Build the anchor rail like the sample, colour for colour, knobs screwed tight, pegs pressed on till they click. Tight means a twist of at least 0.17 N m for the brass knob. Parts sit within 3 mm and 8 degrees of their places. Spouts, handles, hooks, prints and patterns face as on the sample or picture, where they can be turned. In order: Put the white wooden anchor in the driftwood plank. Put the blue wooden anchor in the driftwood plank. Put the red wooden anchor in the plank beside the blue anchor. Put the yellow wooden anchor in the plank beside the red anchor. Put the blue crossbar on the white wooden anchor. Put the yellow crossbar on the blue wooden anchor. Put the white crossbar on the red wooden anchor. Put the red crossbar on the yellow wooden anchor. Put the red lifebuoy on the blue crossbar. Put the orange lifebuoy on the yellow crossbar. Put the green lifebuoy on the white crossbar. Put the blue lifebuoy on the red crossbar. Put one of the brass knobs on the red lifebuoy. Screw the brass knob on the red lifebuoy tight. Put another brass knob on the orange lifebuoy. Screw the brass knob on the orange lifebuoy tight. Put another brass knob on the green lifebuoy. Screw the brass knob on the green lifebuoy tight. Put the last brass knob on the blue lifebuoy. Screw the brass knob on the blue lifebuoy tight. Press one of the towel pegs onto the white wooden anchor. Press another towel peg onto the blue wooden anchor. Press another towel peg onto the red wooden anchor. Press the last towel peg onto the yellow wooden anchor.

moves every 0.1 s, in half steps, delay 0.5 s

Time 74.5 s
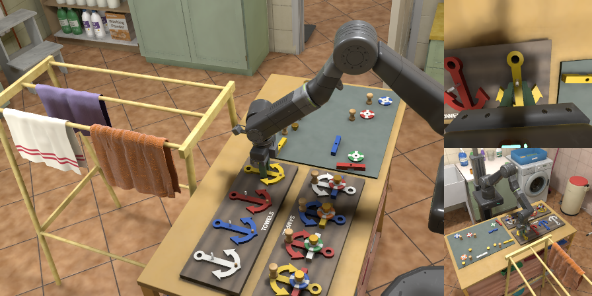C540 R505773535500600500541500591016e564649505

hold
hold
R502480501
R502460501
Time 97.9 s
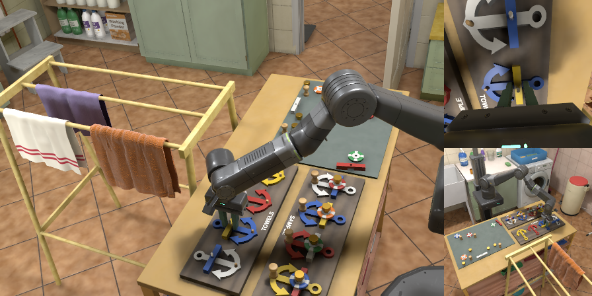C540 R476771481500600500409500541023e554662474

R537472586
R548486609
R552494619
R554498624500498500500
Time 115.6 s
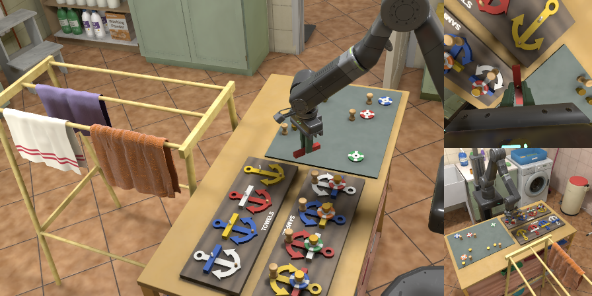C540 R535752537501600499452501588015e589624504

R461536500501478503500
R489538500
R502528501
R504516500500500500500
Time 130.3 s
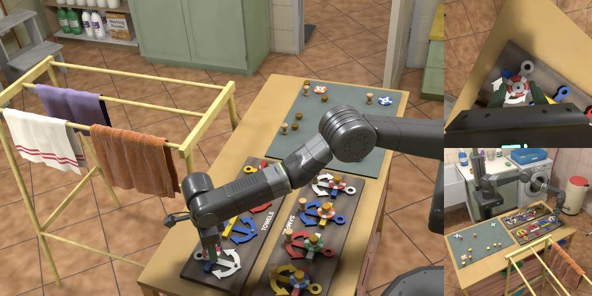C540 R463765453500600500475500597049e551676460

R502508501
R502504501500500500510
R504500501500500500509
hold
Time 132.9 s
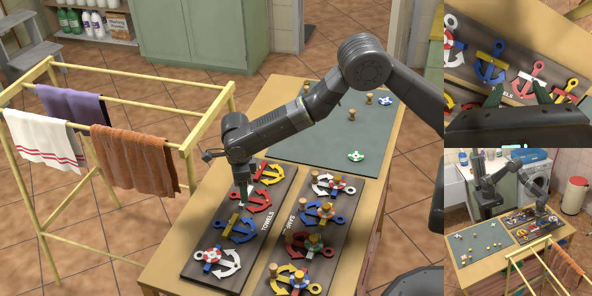C540 R488756502499600500489500599062e564646484

R562498621503510499500
R562498621501510498500
R562498621500512500500
R562498621500512500500
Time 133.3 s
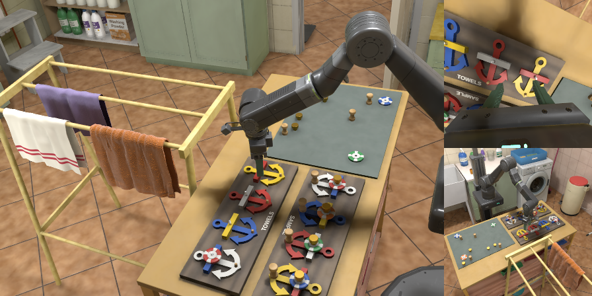C540 R502756528500600499497501600062e569640498

R562498621500510500500
R562498621502510501500
R563500619503510499500
R563500619501512498500
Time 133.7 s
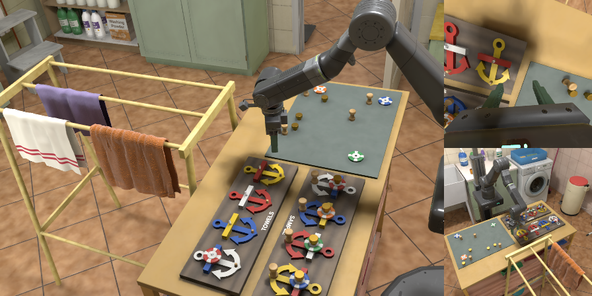C540 R516756554500600500505500600062e575638512

R560498620500512500500
R560498620502510501500
R563498619502510501500
R563498619500510500500
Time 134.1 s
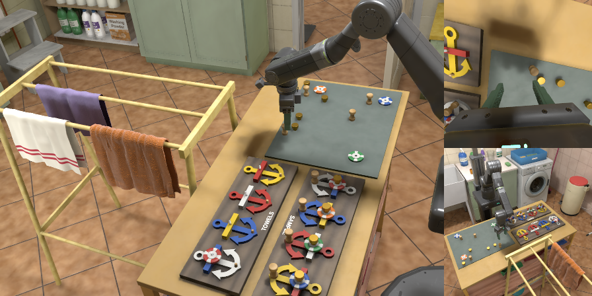C540 R530755580500600500513500599062e581639527

R561498618501512498500
R561500618503512499500
R560500616502510501500
R558504611502510501500
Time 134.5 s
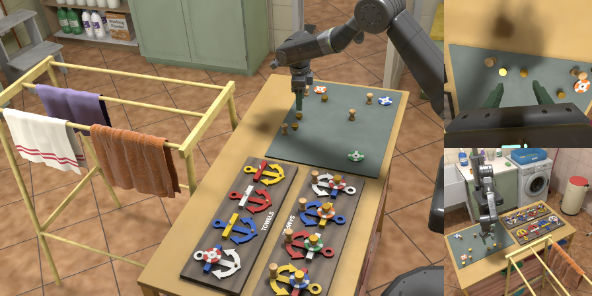C540 R543756607500600500521500598062e587644542

R550512597502508501500
R535524563500506500500
R518530531
R505524510
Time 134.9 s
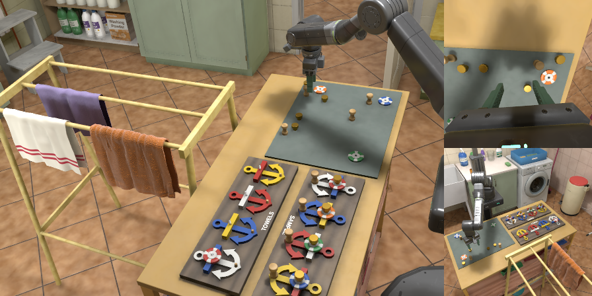C540 R557756633500600500529500596062e593653557

R502512501
hold
hold
R501498498
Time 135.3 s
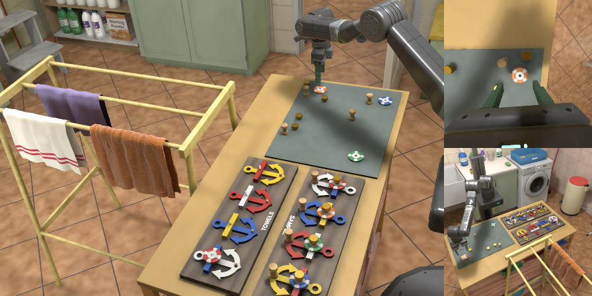C540 R566760651500600499534501594062e598667569

hold
hold
hold
R500498496
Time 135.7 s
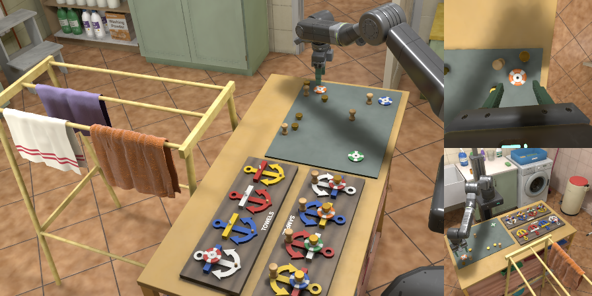C540 R567763652500600500534501594062e598670571

R500498494
R500498494
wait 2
R501512498
R501528498
R501544498
R501548498
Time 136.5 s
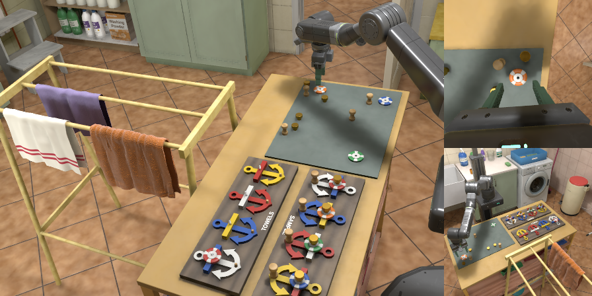C540 R566763651500600500534500594062e597669571

R501540498
R501528496
R501512496
hold
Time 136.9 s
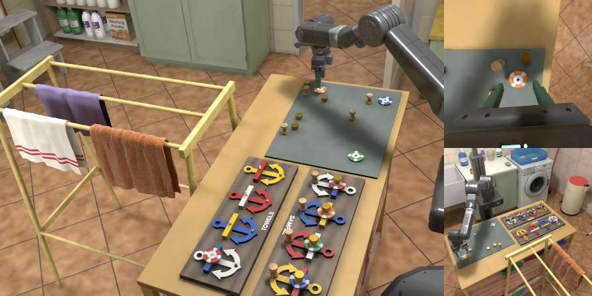C540 R566767651500600500534501594062e597671571

R501498498
R501498498502500501483
hold
hold
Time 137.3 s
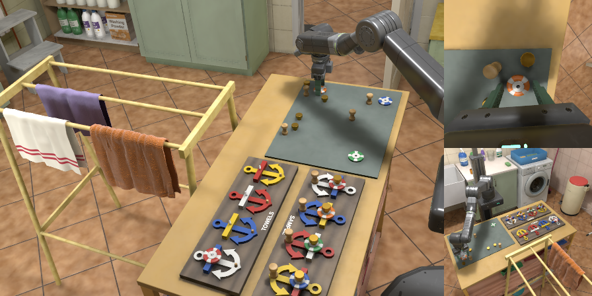C540 R566775651500600499534501594062e596676573

hold
hold
hold
R501482496
R501462496
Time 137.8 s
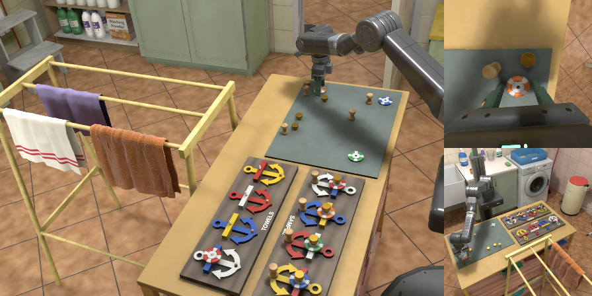C540 R566775651500600500534500594059e596676573

R501436496
R498424493
R489428474500498500500
R475444447498494499500
R457462417499490497500
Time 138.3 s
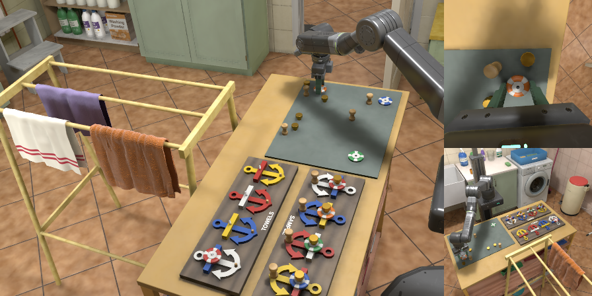C540 R566773651499600500534500594049e596675572

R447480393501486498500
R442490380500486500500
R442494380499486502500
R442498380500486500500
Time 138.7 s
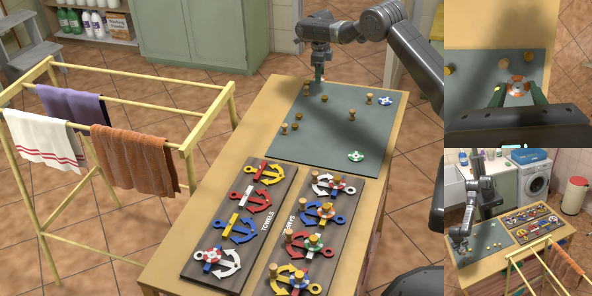C540 R565759647499600500533500594049e597666569

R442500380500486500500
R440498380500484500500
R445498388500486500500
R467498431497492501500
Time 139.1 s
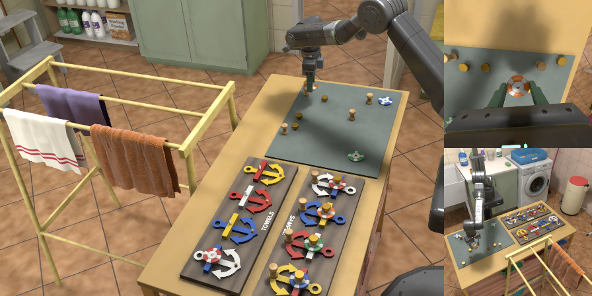C540 R552755625500600500524500597049e592652556

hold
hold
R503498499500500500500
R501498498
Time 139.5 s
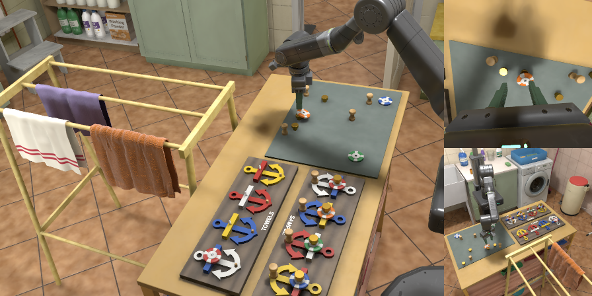C540 R539755600500600501513499599045e586644541

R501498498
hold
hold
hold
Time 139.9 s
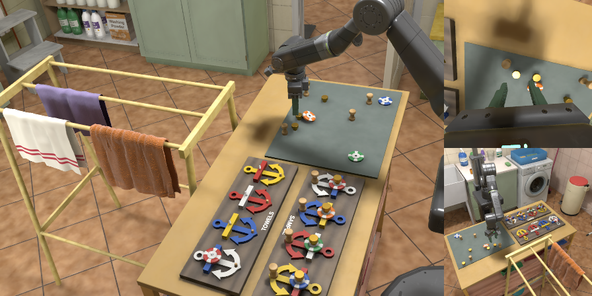C540 R536755595500600500511500599045e584642537

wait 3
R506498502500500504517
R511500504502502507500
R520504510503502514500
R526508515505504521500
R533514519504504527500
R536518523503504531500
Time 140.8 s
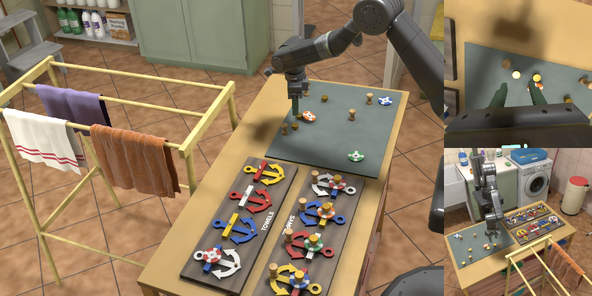C540 R536755595500600500511500599045e584642537

R537524525505506532500
R538524523505506532500
R535524520504504529500
R529522518503502525500
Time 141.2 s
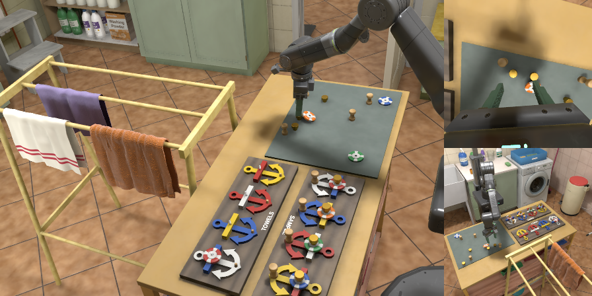C540 R540757597490599502513499599062e589639538

R521518512502502516500
R515510506501502509500
R506502500500502504500
R503498499501500503500
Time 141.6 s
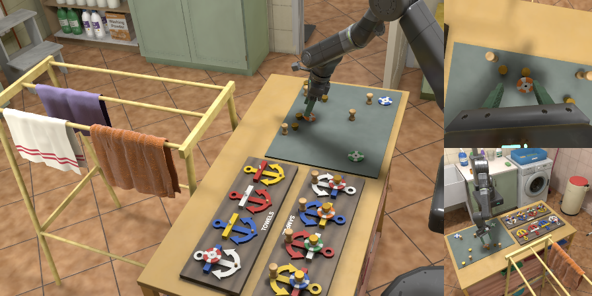C540 R548762602467594506516499599062e597637544

R501498498
hold
R499500497
R496506499
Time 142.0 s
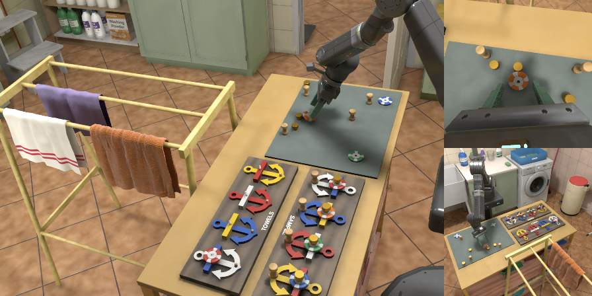C540 R552766605455589508518500598062e601638549

R492514499501500498500
R490520498
R488522497
R490518498
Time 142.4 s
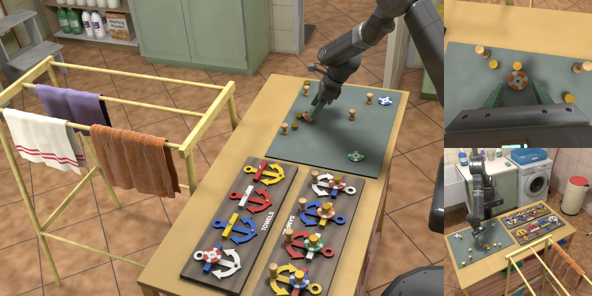C540 R553766606454588509518500598062e602638549

R494514500
R496508500
R498504499500500500481
R499500497
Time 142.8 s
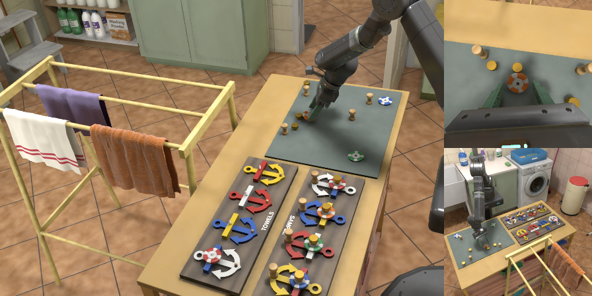C540 R551770606455589509518499598062e600641550

hold
hold
hold
hold
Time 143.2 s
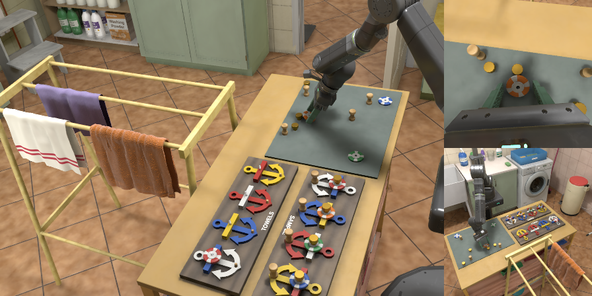C540 R549773606455589509518499598062e598643552

hold
R501498498500500500494
hold
hold
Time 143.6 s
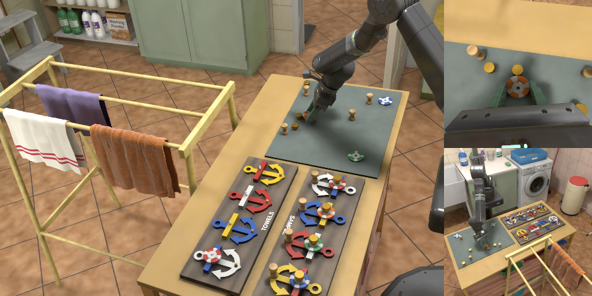C540 R549773606455589509518500598048e597644552

R501482496499500497500
R501462496500500496500
R495440485497502490500
R485428468496504483500
R466436439495506479500
R450454409494508476500
R439476392492512476500
R437492385491514473500
